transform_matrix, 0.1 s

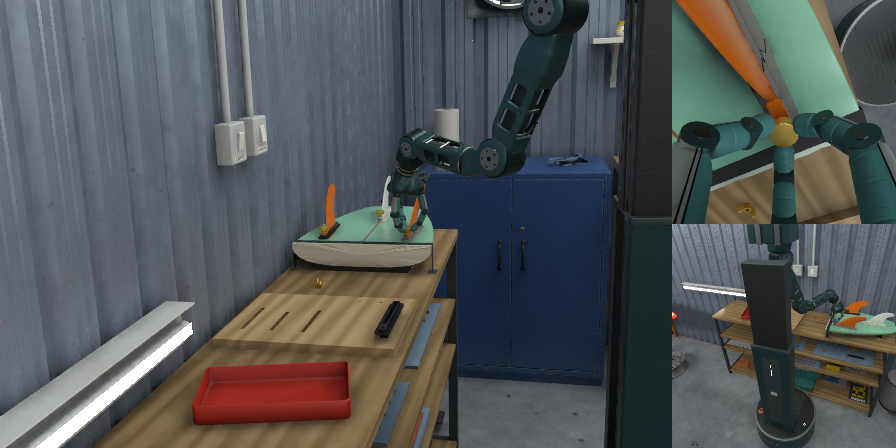R 435 -297 116, 0 0 -100, -49 87 0, 19, tips 0 -18 151, 15 9 152, -16 9 152. Base. Camera 202 1680 587, 21 -95 -22, -98 -20 -4
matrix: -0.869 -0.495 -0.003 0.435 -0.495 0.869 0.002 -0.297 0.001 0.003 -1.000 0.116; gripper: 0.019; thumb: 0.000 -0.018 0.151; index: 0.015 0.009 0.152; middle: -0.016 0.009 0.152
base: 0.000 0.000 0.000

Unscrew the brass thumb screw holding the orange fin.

matrix: -0.781 -0.625 -0.003 0.435 -0.625 0.781 0.001 -0.298 0.001 0.003 -1.000 0.117; gripper: 0.020; thumb: 0.000 -0.019 0.151; index: 0.016 0.009 0.151; middle: -0.016 0.009 0.151
